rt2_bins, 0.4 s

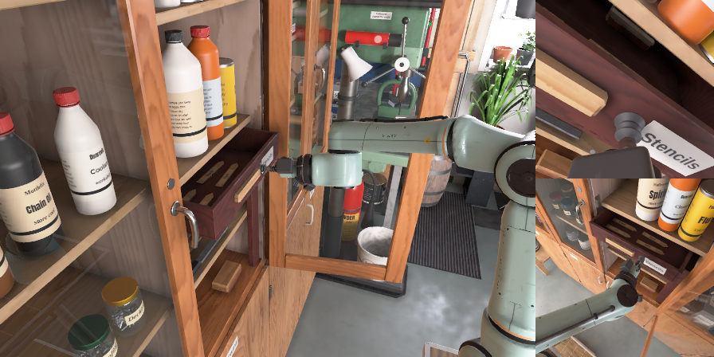R 823 -227 1401, 99 9 -14, 16 -64 75, 40. Camera 523 510 1856, 30 -80 -52, -94 -35 0

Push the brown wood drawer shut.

0 166 128 128 128 129 126 0
